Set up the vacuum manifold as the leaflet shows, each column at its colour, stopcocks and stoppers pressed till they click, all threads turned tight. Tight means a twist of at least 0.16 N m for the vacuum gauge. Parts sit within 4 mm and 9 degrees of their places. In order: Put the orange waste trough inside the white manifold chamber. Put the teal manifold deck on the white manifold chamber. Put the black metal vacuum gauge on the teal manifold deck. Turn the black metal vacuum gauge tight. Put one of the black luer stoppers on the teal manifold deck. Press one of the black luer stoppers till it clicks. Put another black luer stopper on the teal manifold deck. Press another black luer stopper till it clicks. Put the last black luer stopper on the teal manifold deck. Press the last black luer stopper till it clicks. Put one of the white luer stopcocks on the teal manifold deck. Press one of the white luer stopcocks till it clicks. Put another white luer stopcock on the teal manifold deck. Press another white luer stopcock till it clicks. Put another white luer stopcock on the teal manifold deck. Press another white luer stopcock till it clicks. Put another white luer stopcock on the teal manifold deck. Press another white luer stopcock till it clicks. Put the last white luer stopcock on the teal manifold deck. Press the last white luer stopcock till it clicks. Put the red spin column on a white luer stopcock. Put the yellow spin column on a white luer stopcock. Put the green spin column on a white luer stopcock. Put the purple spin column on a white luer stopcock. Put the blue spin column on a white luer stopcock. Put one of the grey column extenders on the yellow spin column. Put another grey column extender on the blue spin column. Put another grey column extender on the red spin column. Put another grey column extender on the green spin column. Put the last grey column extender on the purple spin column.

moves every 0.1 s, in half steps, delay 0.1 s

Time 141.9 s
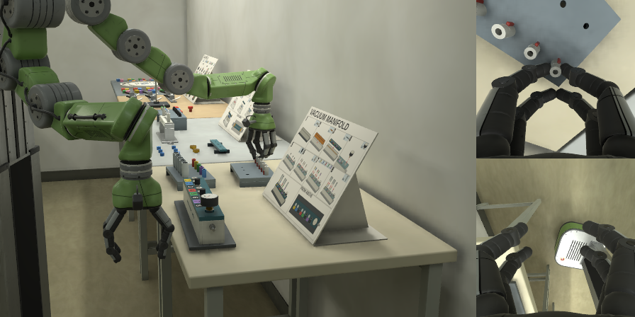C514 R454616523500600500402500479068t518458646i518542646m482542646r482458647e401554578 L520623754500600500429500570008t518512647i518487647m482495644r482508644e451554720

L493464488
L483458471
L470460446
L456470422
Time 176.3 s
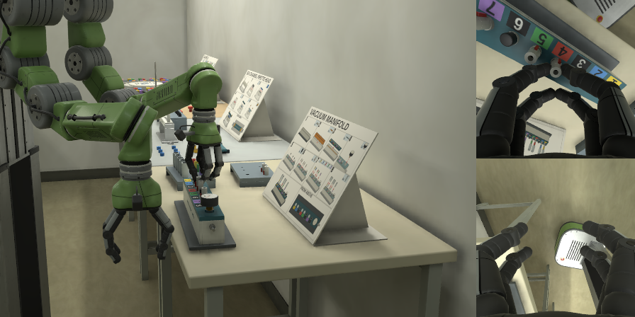C514 R454617522500600500402500479068t518458646i518542646m482542646r482458647e401554578 L479610633500600500433500575008t518512646i518488647m482493644r482507645e418569675

hold
Lt500497499i500505498m500502499r500498499
Lt500501500i500501500m500501500r500499500
Li500499500m500499500r500501500
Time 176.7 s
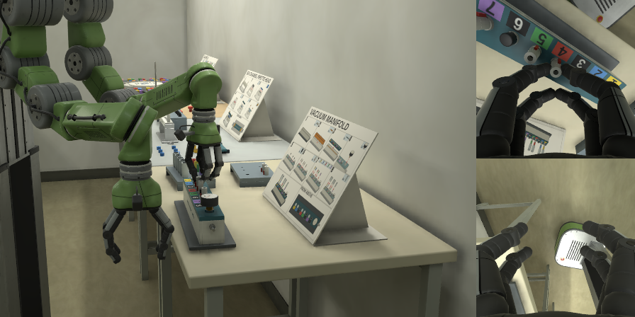C514 R454617522500600500402500479068t518458646i518542646m482542646r482458647e401554578 L479610633500600500433500575009t518512646i518488647m482493645r482507645e418569675

Lt500502500i500498500m500498500r500502500
Lt500502500i500497500m500497500r500503500
Lt500503500i500497500m500497500r500503500
Lt500505500i500495500m500492501r500509501
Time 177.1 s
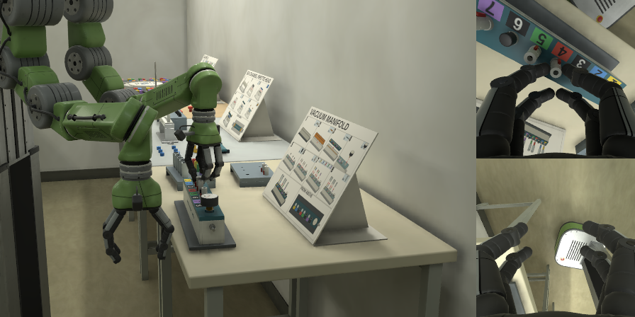C514 R454617522500600500402500479068t518458646i518542646m482542646r482458647e401554578 L479610633500600500433500575014t518515646i518485647m482491645r482509645e418569675

Lm500491501r500509501
Lm500492501r500508501
Lm500495501
L499492503r500502501
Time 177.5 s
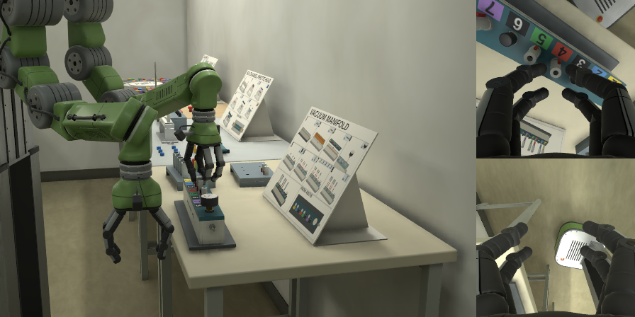C514 R454617522500600500402500479068t518458646i518542646m482542646r482458647e401554578 L479610633500600500433500575022t518519646i518481647m482482646r482518646e418569675

L499480503
L500474500
L501474497
L507480491
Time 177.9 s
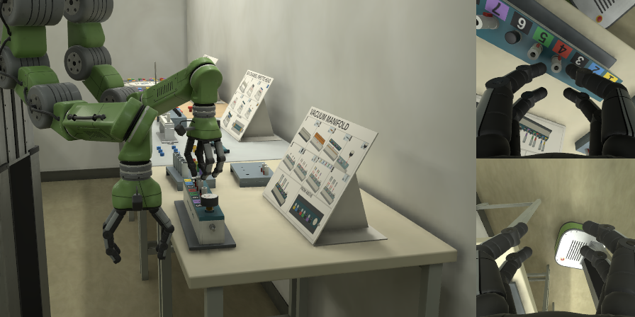C514 R454617522500600500402500479068t518458646i518542646m482542646r482458647e401554578 L479606633500600500433500575023t518519646i518481647m482481646r482519647e418568674

Re502502499 L515490482e517482485
L515498482
L508504490
L500510500
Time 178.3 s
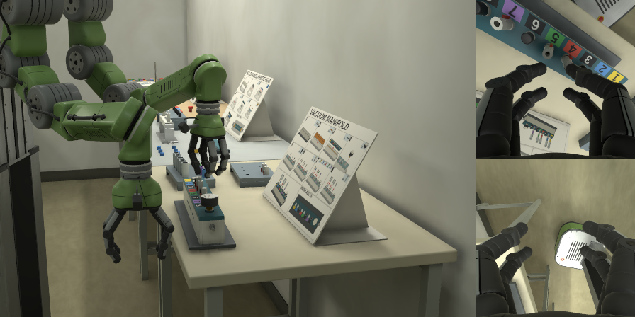C514 R454617522500600500402500479068t518458646i518542646m482542646r482458647e401554578 L482604630499600500433500575023t518519646i518481647m482481646r482519647e422564672

L498512504
L498512504
L496520505t500501501
L496528505
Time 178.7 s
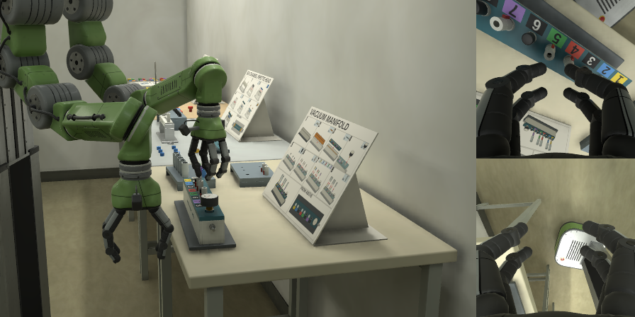C514 R454617523500600500402500479068t518458646i518542646m482542646r482458647e401554578 L482606629500600499433500575021t518517645i518481647m482481646r482519647e422565672

L498532504
L498536504t500503503
L497538507
L497540507t501504505
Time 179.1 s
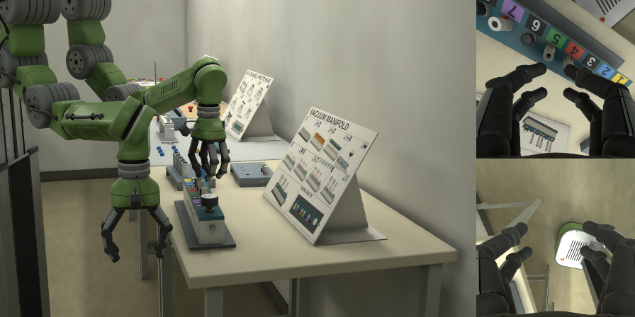C514 R453616523500600500402500479068t518458646i518542646m482542646r482458647e401554578 L482606630499600499434500575021t518517644i518481647m482481646r482519647e422565671

hold
L498540504t501506506
L498540504
Lt500507506
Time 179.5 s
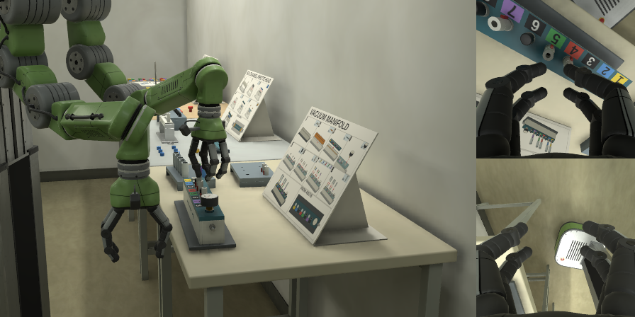C514 R453616523500600500402500479068t518458646i518542646m482542646r482458647e401554578 L482606630498600498434500575020t519517645i518481647m482481646r482519647e423565671

L496534505
L496524505t500508506
L498506504
L498482504t501509504
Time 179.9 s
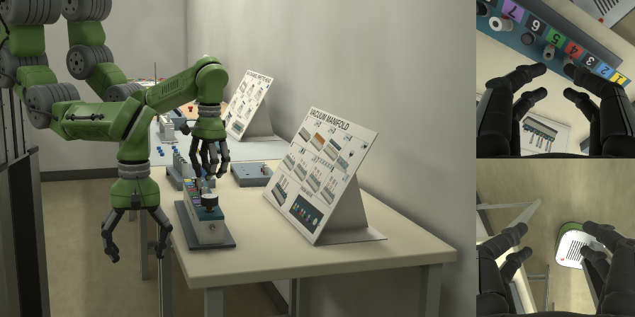C514 R454617523500600500402500479068t518458646i518542646m482542646r482458647e401555578 L482605630498600499434499575020t518517647i518481647m482481646r482519647e423565671

L500466516501498495500
L509456539500496496500t500501499
L520470565499494498500t499496497
L532492588499494498500t499495497
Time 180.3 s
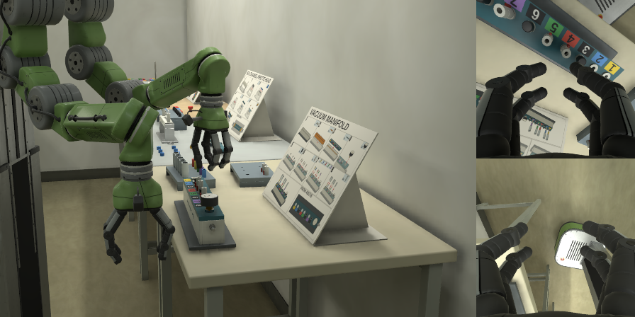C514 R454617522500600500402500479068t518458646i518542646m482542646r482458647e401554578 L485599635500600500432500573028t519524650i518481647m482481646r482519647e422563673

L542508601502492499500t500496497
L545514603502492499500
L546514601500492500500
L543514603500492500500
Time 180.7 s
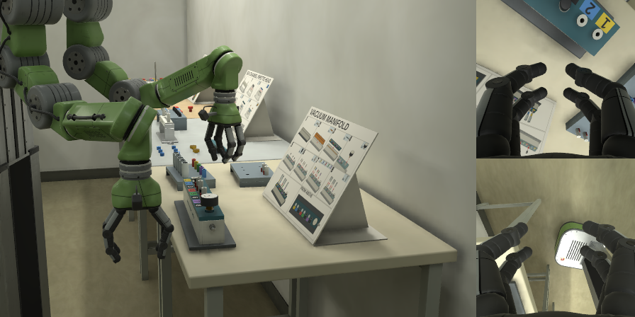C514 R454617523500600500402500479068t518458646i518542646m482542646r482458647e401554578 L493601656500600499428500569023t519519647i518481647m482481646r482519647e424563680

L541512604502492499500
L541512604502492499500
L543512603502492499500
L543514603502492499500
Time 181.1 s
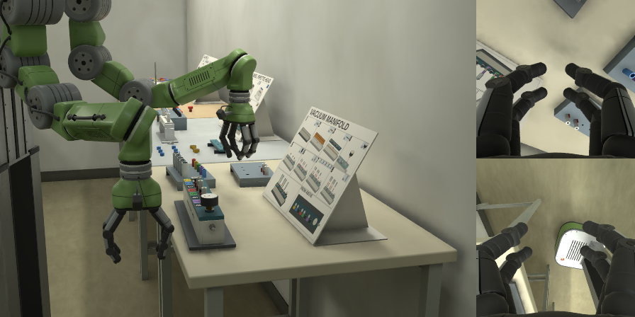C514 R454617522500600500402500479068t518458646i518542646m482542646r482458647e401554578 L503604678499600499424500565022t519519646i518481647m482481646r482519647e429563686

L543514603502492499500
L542512601502492499500
L543512603501492497500
L543512603501492497500
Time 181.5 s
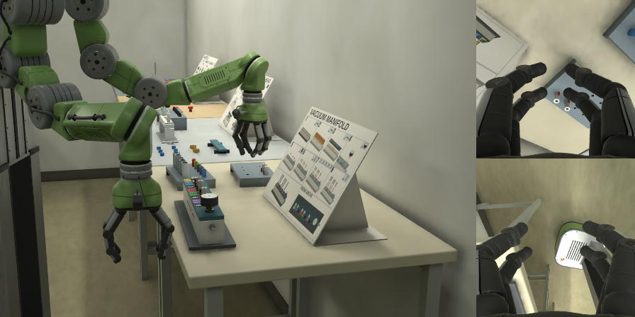C514 R454617523500600500402500479068t518458646i518542646m482542646r482458647e401554578 L512607700499600499420500560022t519519646i518481647m482481646r482519647e436562694

L542512601502490499500
L540512598502492499500
L535520582501494497500
L526532559501494497500
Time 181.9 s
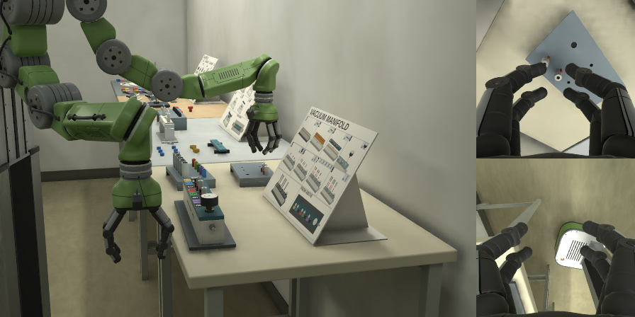C514 R454617523500600500402500479068t518458646i518542646m482542646r482458647e401554578 L521610722499600499417500555022t519519646i518481647m482481646r482519647e446557703

L513534534
L503526512
L498514501
L498504497
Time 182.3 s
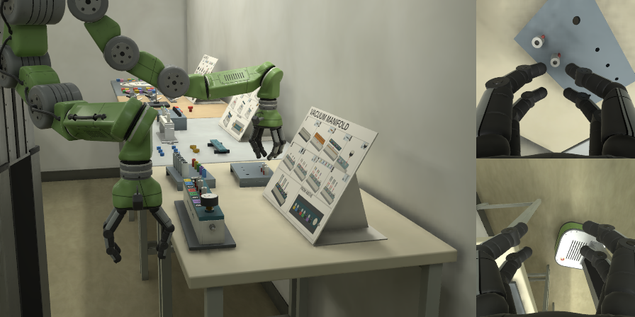C514 R454617523500600500402500479068t518458646i518542646m482542646r482458647e401554578 L524617728500600499416500554022t519519646i518481647m482481646r482519647e450555708

hold
hold
hold
hold
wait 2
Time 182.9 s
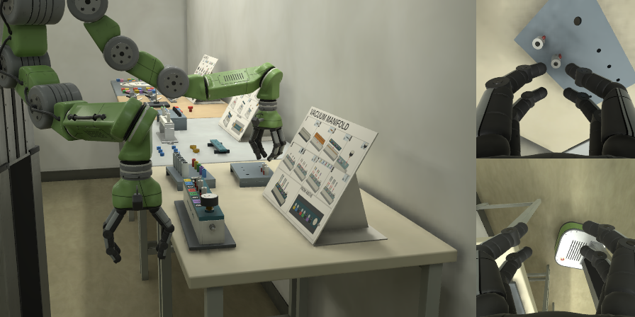C514 R454617523500600500402500479068t518458646i518542646m482542646r482458647e401554578 L524617728500600500416500554022t519519646i518481647m482481646r482519647e449555707

L496498498
hold
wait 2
L498510501
L498522501
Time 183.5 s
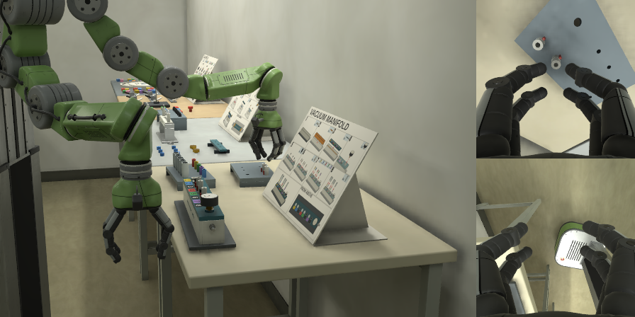C514 R454617523500600500402500479068t518458646i518542646m482542646r482458647e401554578 L524617728500600500416500554022t519519646i518481647m482481646r482519647e449555707

L497524502
L498520501
L497518499
L497512499
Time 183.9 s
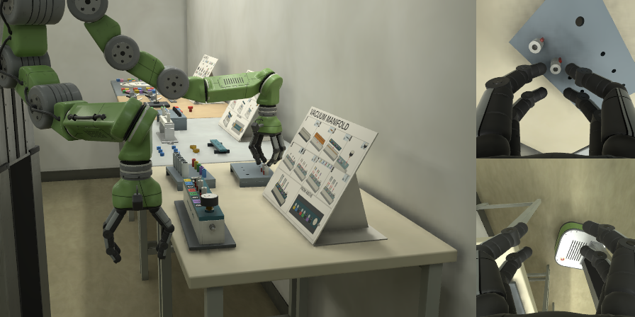C514 R454617523500600500402500479068t518458646i518542646m482542646r482458647e401554578 L524622728500600500416500554022t519519646i518481647m482481646r482519647e449556707

L497506499
hold
hold
Lt500498500i500504500m500502500r500497500
Lt500495500i500506500m500504500r500495500
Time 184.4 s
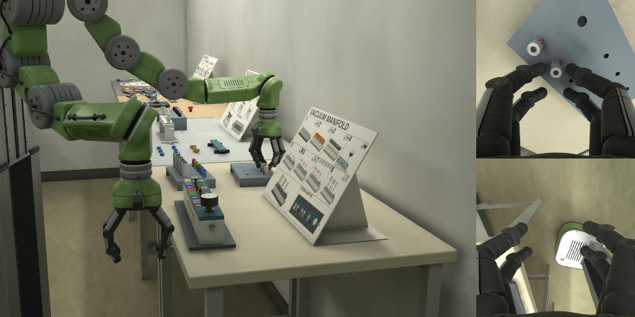C514 R454617523500600500402500479068t518458646i518542646m482542646r482458647e401554578 L524624728500600500416500554022t519519646i518481647m482481646r482519647e449556707

Lr500495500
Lt500495500i500506500m500504500r500495500
Lt500495500i500505500m500504500r500495500
Lm500504500
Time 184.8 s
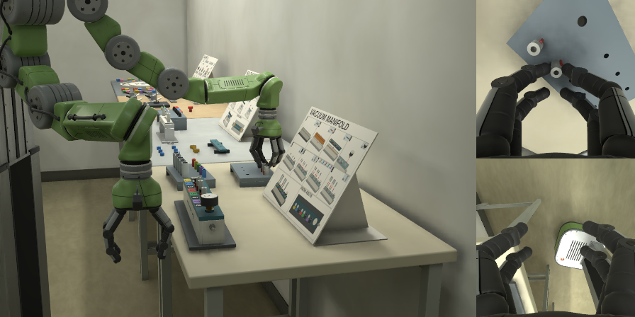C514 R454617523500600500402500479068t518458646i518542646m482542646r482458647e401554578 L524624728500600500416500554011t519514647i518486647m482485646r482514647e449556707

Lt500499500i500503499m500502500r500499500
Lt500496498i500508496m500504498r500495497
Lt500494497i500513495m500507497r500492496
Lt500493497i500511495
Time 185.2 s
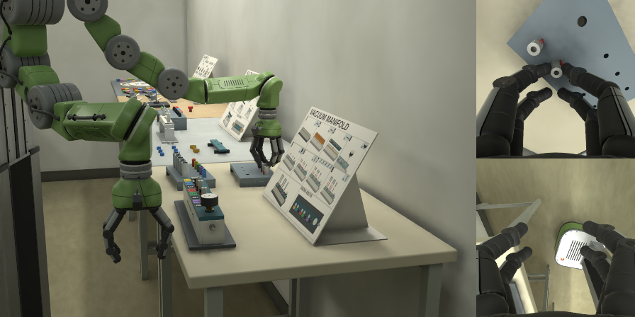C514 R454617523500600500402500479068t518458646i518542646m482542646r482458647e401554578 L524624728500600500416500554009t519513647i518488647m482489645r482509646e449556707

Lt500492497i500511496m500505498r500494498
L498492501
L497484499r500497499
L497474499
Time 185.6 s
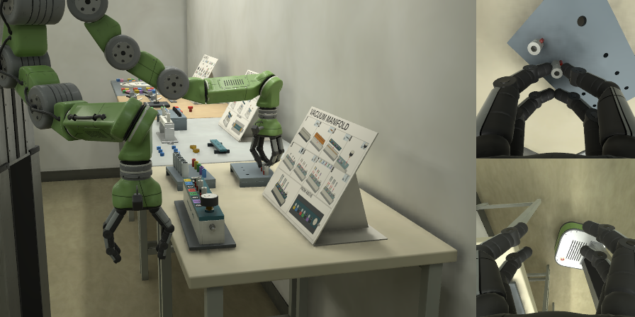C514 R454617523500600500402500479068t518458646i518542646m482542646r482458647e401554578 L524623728500600500416500554008t519513647i518488647m482492644r482505644e449556707

L493466497
L486456485
L474454464
L459462439500502500500
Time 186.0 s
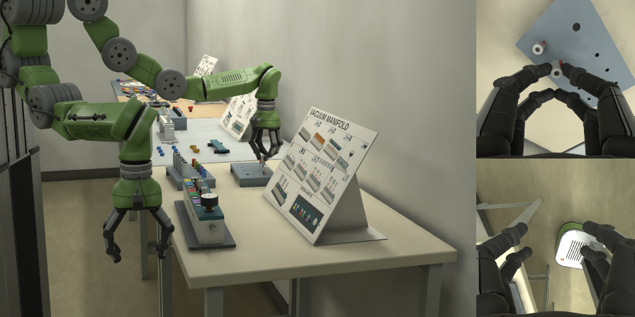C514 R454617523500600500402500479068t518458646i518542646m482542646r482458647e401554578 L522615726501600500416501554008t519513647i518488647m482492644r482505644e448556706

L446472418501504502500
L440478408499504503500
L439478406
L440480408498504501500
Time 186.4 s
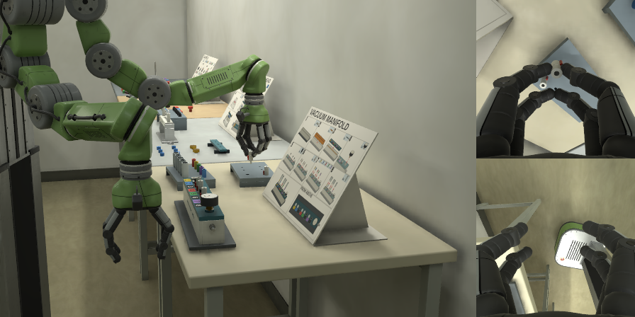C514 R454617523500600500402500479068t518458646i518542646m482542646r482458647e401554578 L511609708501600500417500556008t519513647i518488647m482492644r482505644e438562699

L440480408
L438482409499504503500
L438480409
L440480408499502503500
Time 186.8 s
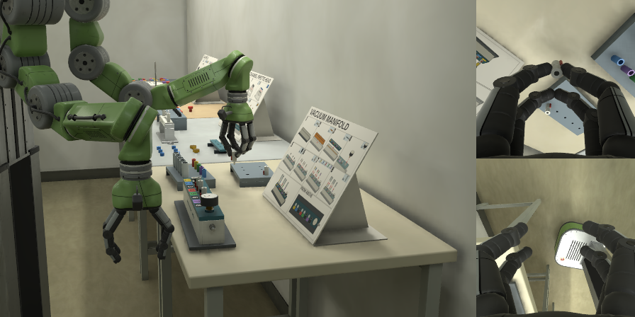C514 R454617523500600500402500479068t518458646i518542646m482542646r482458647e401554578 L499605688501600500418500558008t519513647i518488647m482492644r482505644e426566691

L440480408498504501500
L438480409
L438480409
L439482410499504503500
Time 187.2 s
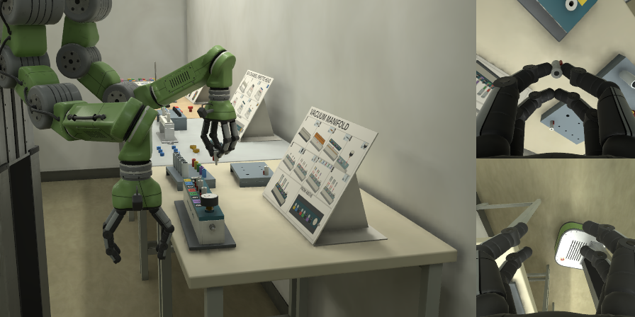C514 R454617522500600500402500479068t518458646i518542646m482542646r482458647e401554578 L487600668501600500419501559008t519513647i518488647m482492644r482505644e417566686

L443486415
L456502433
L468520454498502501500
L483522475t500494498i500509497m500502500r500498500
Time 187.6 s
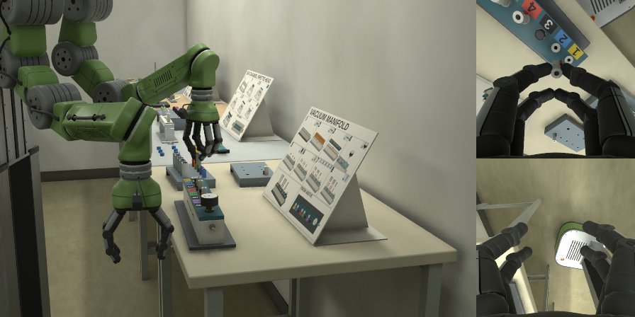C514 R454617522500600500402500479068t518458646i518542646m482542646r482458647e401554578 L476599652500600500420500561008t519513647i518488647m482492644r482505644e412564683

L494514494t500496498i500506498m500499500r500501500
L498508501
L498506504t500495498r500501500
hold
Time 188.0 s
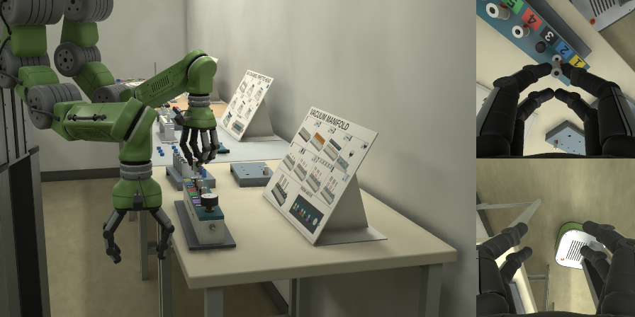C514 R454617522500600500402500479068t518458646i518542646m482542646r482458647e401554578 L475602650500600500421500561009t519513647i518488647m482491645r482506644e411567682

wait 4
L499500503
hold
hold
hold
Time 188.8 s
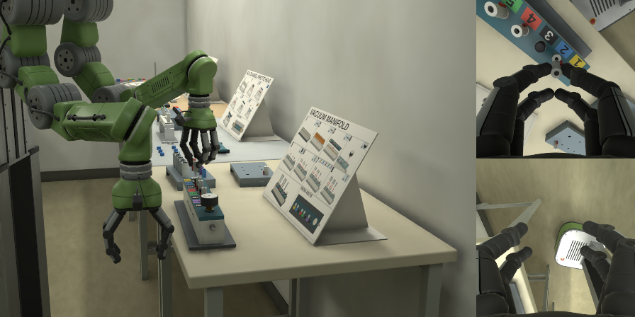C514 R454617522500600500402500479068t518458646i518542646m482542646r482458647e401554578 L475603650500600500421500561009t519513647i518488647m482491644r482507644e411567682

L496506505500488500500
L494514506500478500500e493508504
L496516505500484500500e493504504
L498514504e495502503
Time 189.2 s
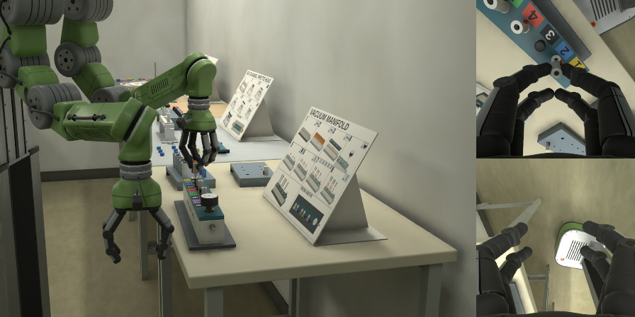C514 R454617522500600500402500479068t518458646i518542646m482542646r482458647e401554578 L475605650500600500415500553009t519513647i518488647m482491644r482507644e410568683

L498512504e497504502
L498512501e497504502
L498514501
L498514501
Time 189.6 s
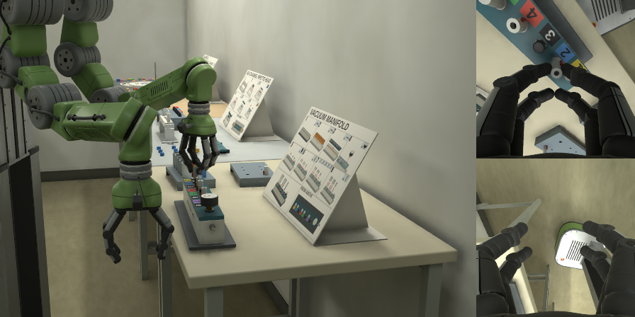C514 R454617522500600500402500479068t518458646i518542646m482542646r482458647e401554578 L475608650500600500415500553009t519513647i518488647m482491644r482507644e409569683

L498510501
hold
hold
Lt500496498i500505498
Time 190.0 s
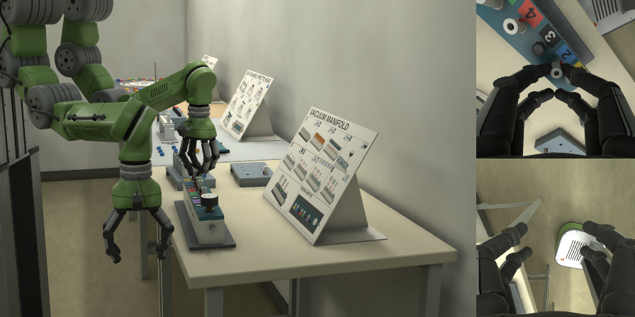C514 R454617522500600500402500479068t518458646i518542646m482542646r482458647e401554578 L475609650500600500415500553009t519513647i518488647m482491644r482507644e409570683

Lt500499500i500502500
Lt500501500i500499500m500499500
Lt500502500i500499500m500498500r500502500
Lt500502500i500498500m500497500r500503500
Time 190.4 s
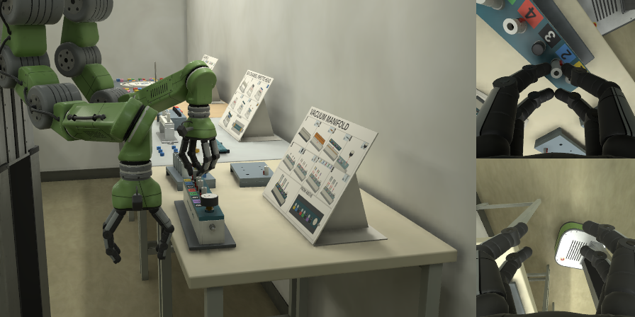C514 R454617522500600500402500479068t518458646i518542646m482542646r482458647e401554578 L475609650500600500415500553011t519514647i518487648m482491644r482507644e409570683

Lt500503500i500498500m500497500r500504500
Lt500505500i500493500m500494501r500508501
Lt500504500i500494499m500494501r500508501
Li500496499m500494502r500508502
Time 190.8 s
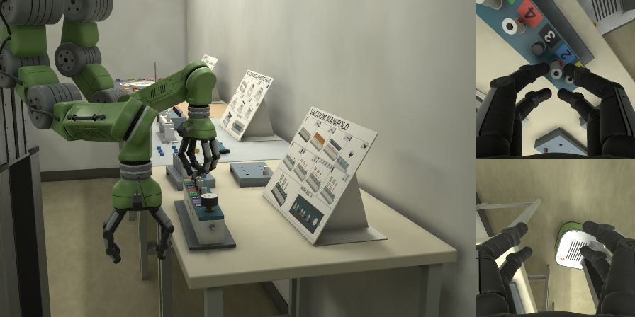C514 R454617522500600500402500479068t518458646i518542646m482542646r482458647e401554578 L475610650500600500415500553019t519518647i518483647m482486645r482512645e409570683

hold
L497496502m500497501r500503501
L498486504
L499476503r500501500
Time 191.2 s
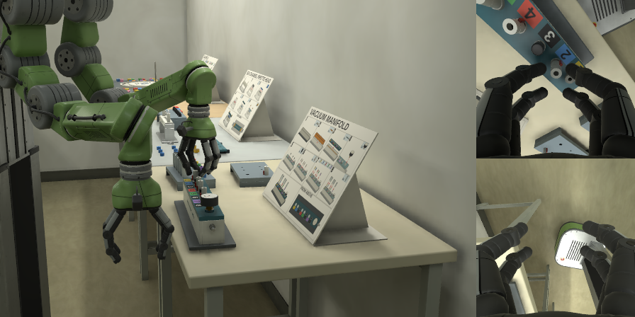C514 R454617522500600500402500479068t518458646i518542646m482542646r482458647e401554578 L475609650500600500415500553023t519520647i518481647m482482646r482518646e409570683

L502474499r500501500
L505478497
L514486492
L521494488
